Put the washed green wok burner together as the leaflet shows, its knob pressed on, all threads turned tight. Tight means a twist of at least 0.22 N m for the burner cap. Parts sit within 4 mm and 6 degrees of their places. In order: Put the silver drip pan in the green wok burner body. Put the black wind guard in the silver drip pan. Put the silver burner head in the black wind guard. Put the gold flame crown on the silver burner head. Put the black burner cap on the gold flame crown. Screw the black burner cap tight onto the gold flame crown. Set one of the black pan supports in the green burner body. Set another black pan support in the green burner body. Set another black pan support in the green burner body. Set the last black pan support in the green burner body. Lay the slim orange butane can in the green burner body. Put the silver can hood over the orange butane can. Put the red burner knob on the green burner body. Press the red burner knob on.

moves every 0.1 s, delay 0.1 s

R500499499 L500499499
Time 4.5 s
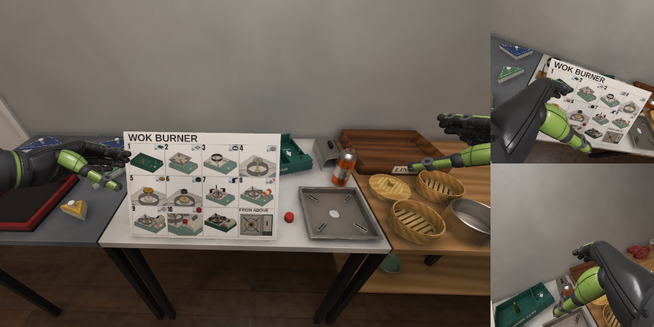C539 R583552331456548576565459564096t515488623i521606624m504606625r487607622l472604602e624594238 L436569334580556520531488406096t515512623i521394624m504394625r487393622l472396602e388603261 E507539

R500497499 L500496499
R500490499e500491500 L500490500e500491500
R500481500e500482500 L500482500e500482500
R500474500e501476501 L500475499e499476501
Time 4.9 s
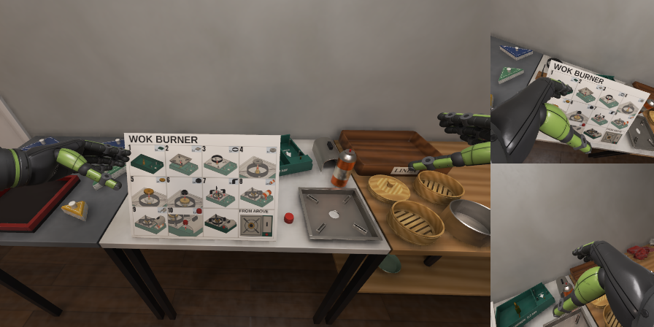C539 R583552331456548576565459564096t515488623i521606624m504606625r487607622l472604602e625595238 L436569334580556520531488406096t515512623i521394624m504394625r487393622l472396602e388604262 E507539

R500475500e502475502 L500474499e498476502
R500478499e501478501 L500477499e499478501
R500479499e500481500 L500480499e500480500
R500481499e499482499 L500481499e501482499
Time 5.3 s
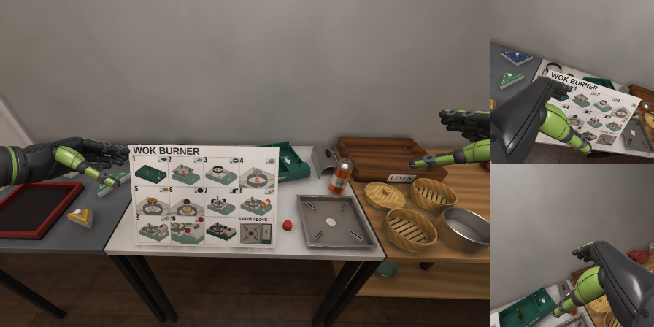C539 R583551331456549576565459564096t515488623i521606624m504606625r487607622l472604602e625593239 L436568334580556519531488406096t515512623i521394624m504394625r487393622l472396602e387603262 E507539

R500486499e497487496 L500486499e504486497
Le503494497
hold
hold
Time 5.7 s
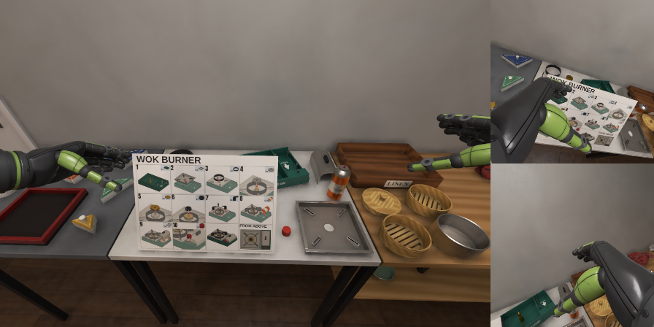C539 R583553331457548576565459564096t515488623i521606624m504606625r487607622l472604602e624594238 L436570334580556519531488406096t515512623i521394624m504394625r487393622l472396602e388604261 E507539

hold
L500498499
hold
Ri499500500m500490500r500497501
Ri497500500m500466493r500476499l501488505
Ri495500500m501445471r501442481l505457504
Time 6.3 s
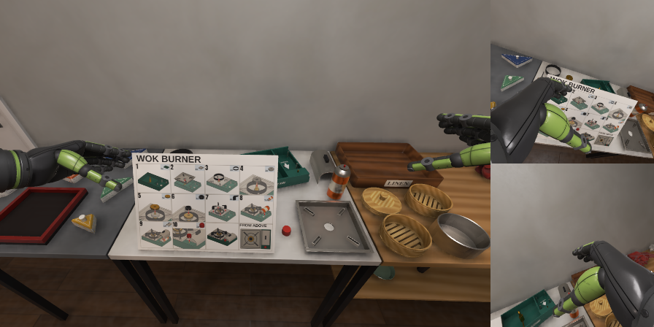C539 R583552331456548576565459564096t515488623i521606624m504604625r487606622l472604602e624594238 L436569334580556519531488406096t515512623i521394624m504394625r487393622l472396602e388603261 E507539

Ri495500500m502451457r502440455l507437480
Rm502473462r502462451l505450456
Rm501492480r501489468l503478458
Rm501497492
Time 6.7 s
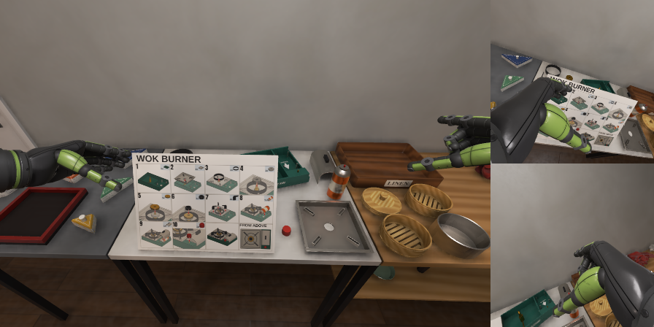C539 R583552331456548576565459564072t515488623i515605624m506545585r489540582l478540585e624594238 L436569334580556519531488406096t515512623i521394624m504394625r487393622l472396602e388603261 E507539

Rm500500495r501500497l500502493
Rm500500496r501500498l500501496
R499499499t500505502i500490502r500501495 L500498500
R490497502498500499500t500512502i500483502m500500499r500501496 L501494508498500503500
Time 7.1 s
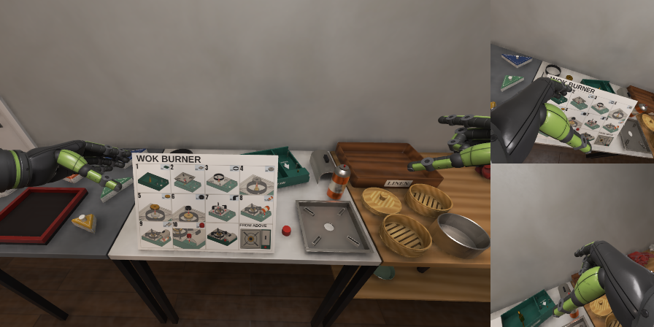C539 R583552331456548576565459564072t515488623i515605624m506543576r490539570l478539562e624594238 L436569334580556519531488406096t515512623i521394624m504394625r487393622l472396602e388603261 E507539

R479495505496501498500t500511501i500484501 L502490518496501506500
R471496512493502496500t500512500i500489500e489491553 L501489529495501509500
R466499518491503495500t500509500i500489500e477493568 L500491537494501510500
R466503522489503494500t500511500i500495500e478483562 L500493541493500510500
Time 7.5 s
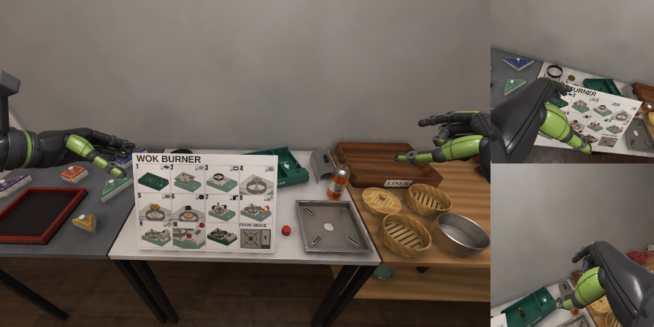C539 R575552334459554573565461565050t515501625i515587625m506543575r490540566l478539560e623590251 L437566342576564515531486406096t515512623i521394624m504394625r487393622l472396602e382592268 E507539

R472509523487503493500t500511500i500496500e483475548 L500496544493500511500
R478514524486503493500t500506500i500493500m500500499l500500499e487470537 L501498545494500512500
R484521525485504492500t500499500i500499500m500500499e490468529 L504503547493500513500
R489527527484504492500t500506499i500493499e493469522 L505508549493500513500
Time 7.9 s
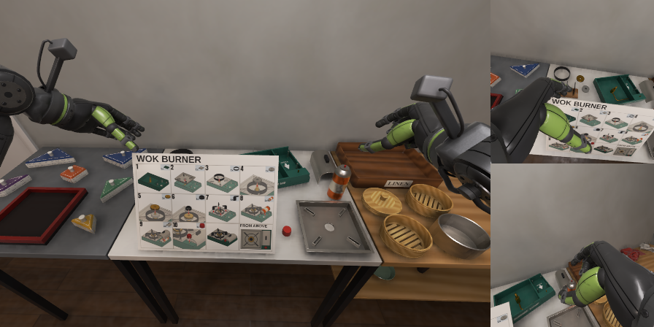C539 R563556343469571563564467569034t515513625i515580626m506543574r490540566l478539560e615581272 L436565360564576507533481408096t515512623i521394624m504394625r487393622l472396602e387578285 E507539

R495533529483504493500t500502500i500502500m500500501e494472517 L505514549492501514500
R500539529483504493500e495476513 L504518544492501514500
R505542527484504494500e492487512 L504518532494501512500
R508544524485504495500 L503514519496500509500
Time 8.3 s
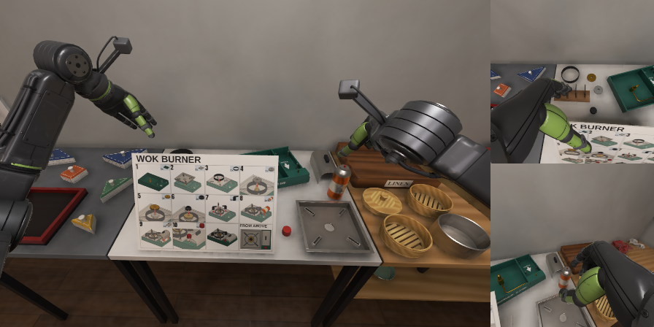C539 R560572355482588545566477572031t515515625i515578626m506543574r490540566l478539559e612568280 L436572380549587496536475410096t515512623i521394624m504394625r487393622l472396602e401570302 E507539

R511546520486503495500 L502507507498500505500
R513546518488503495500
R516547517489503496500
R517548515490503497500 L501499499
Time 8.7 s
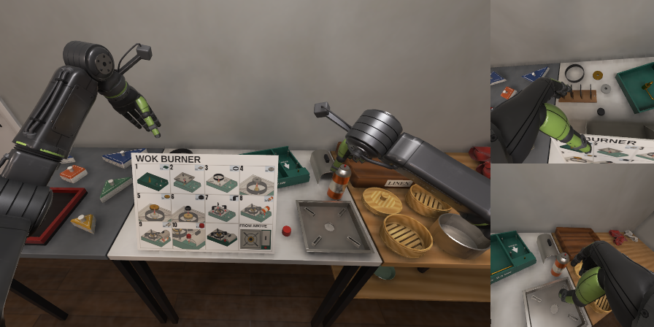C539 R565592365491596525568487572032t515514625i515579626m506543575r490540566l478539559e607570284 L436576385541591491538474411096t515512623i521394624m504394625r487393622l472396602e406568306 E507539

R519548512491502497500
R520548510492502497500
R522547508493502497500
R522547506494502498500
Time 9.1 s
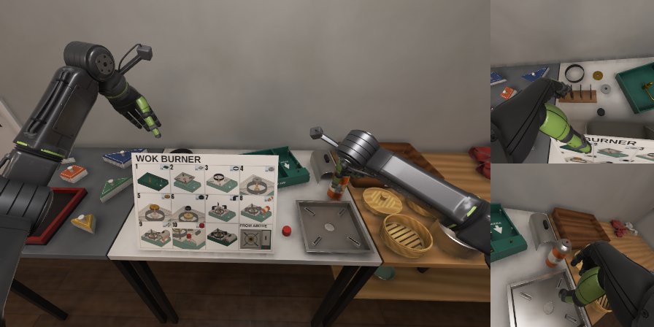C539 R573614370497599511570495571032t515514625i515579626m506543575r490540566l478539559e604575285 L436576386541591492538475411096t515512623i521394624m504394625r487393622l472396602e406568306 E507539

R523547504495501498500
R522544502496501499500e492517499
R519536500497501499500
R513525499498501499500
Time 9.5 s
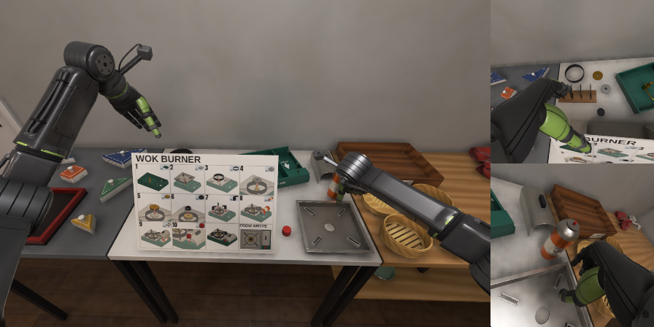C539 R582632372500600503572498570032t515514625i515579626m506543575r490540566l478539559e602581285 L436576386541591492538475411096t515512623i521394624m504394625r487393622l472396602e406568306 E507539

R507512499
R502502499500500500500
hold
hold
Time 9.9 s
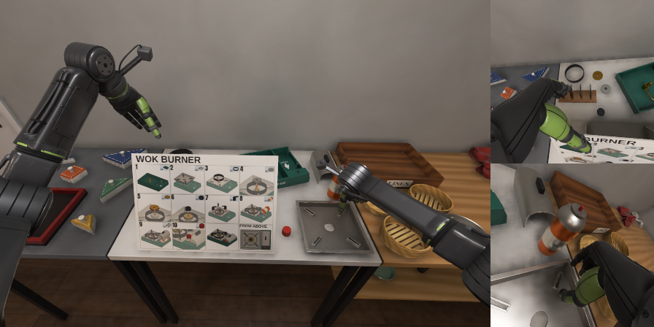C539 R587642372500600500572500569032t515514625i515579626m506543575r490540566l478539559e601584285 L436576386541591492538475411096t515512623i521394624m504394625r487393622l472396602e406568306 E507539

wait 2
R501497498 L501498498
hold
L501498498
hold
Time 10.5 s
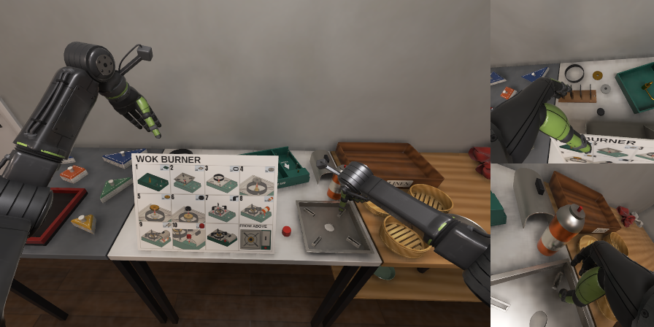C539 R587642372500600500572500569032t515514625i515579626m506543575r490540566l478539559e601584284 L436576385541591492538475411096t515512623i521394624m504394625r487393622l472396602e406568306 E507539

hold
hold
Re500492504
Re502483506
R500498499e502481507
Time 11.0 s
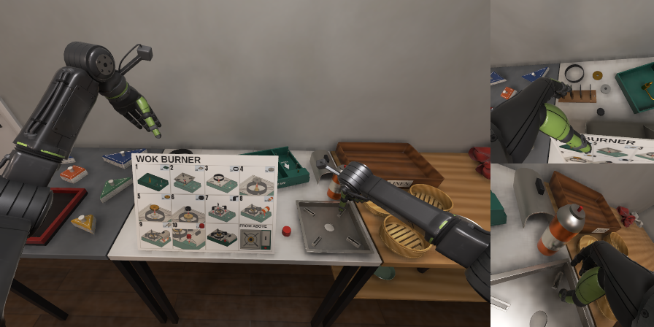C539 R587642372500600500572500569032t515514625i515579626m506543575r490540566l478539559e601582285 L436576385541591492538475411096t515512623i521394624m504394625r487393622l472396602e406568306 E507539

Re500481508
Re499481507
Re498481507
Re497482507
